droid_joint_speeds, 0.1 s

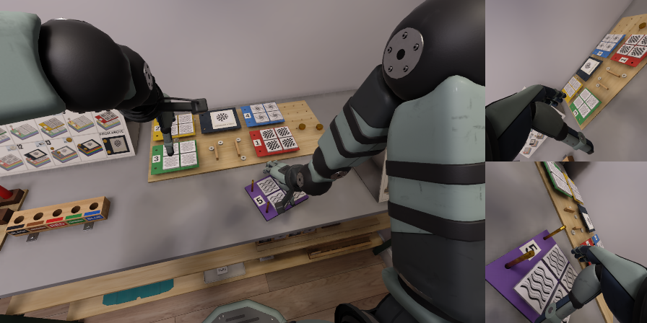R joints 141 3 -1 133 -7 30 -25, 446 -194 827, 5 -11 -99, 95 30 1, 81, tips 13 -26 94, 18 105 95, 4 105 95, -11 106 92. L joints 158 13 53 109 53 -19 3, 476 60 1069, 0 0 -100, -100 0 0, 81, tips 13 10 103, 18 -89 104, 3 -89 105, -11 -90 102. Torso joints 646. Base. Camera 130 -17 1374, 62 -13 -77, -21 -98 0

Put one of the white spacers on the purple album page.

[0.51, -0.03, -0.01, 0.08, 0.04, -0.42, 0.08, 0.00, 0.000, 0.000, 0.000, 0.000, 0.000, 0.000, 0.000, 0.000, 0.000, 0.000, 0.000, 0.000, 0.00, 0.00, 0.00, -0.01, 0.00, 0.00, 0.00, 0.00, 0.000, 0.000, 0.000, 0.000, 0.000, 0.000, 0.000, 0.000, 0.000, 0.000, 0.000, 0.000, 0.000, 0.000, 0.000, 0.00]
